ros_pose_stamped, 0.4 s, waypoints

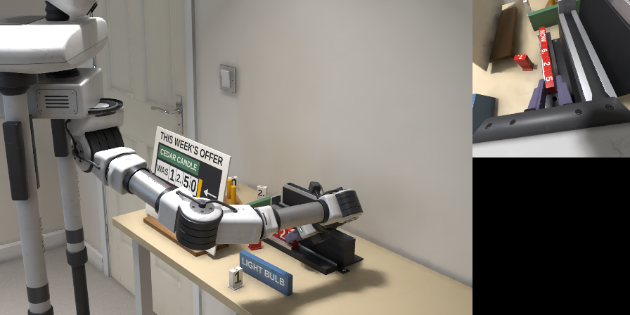R 718 59 46, -49 60 -63, 78 63 0, 21. Base. Camera 617 -1460 753, -3 95 -31, 100 3 0
pose: {position: {x: 0.7178, y: 0.0589, z: 0.0459}, orientation: {x: -0.388, y: -0.815, z: -0.186, w: 0.388}}
gripper: {position: 0.0210}
base: {forward: 0.0000, left: 0.0000, turn_left: 0.000}

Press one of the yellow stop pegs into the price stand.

pose: {position: {x: 0.7187, y: 0.0583, z: 0.0464}, orientation: {x: -0.392, y: -0.811, z: -0.187, w: 0.393}}
gripper: {position: 0.0280}
base: {forward: -0.0001, left: 0.0001, turn_left: 0.000}
